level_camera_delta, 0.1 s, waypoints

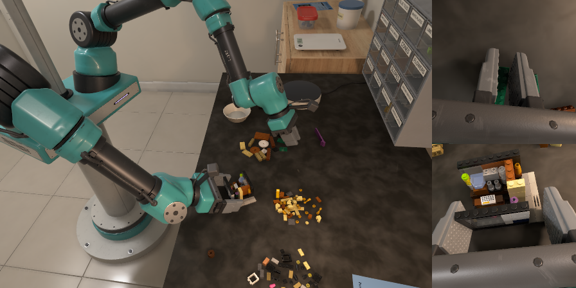R -5 613 472, 86 42 28, 31 1 -95, 80. L 200 615 672, 43 87 -23, -48 0 -88, 15. Camera 635, -5 68 74, 100 7 0

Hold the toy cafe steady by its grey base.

R499501500499500501496 L492477495501501500495
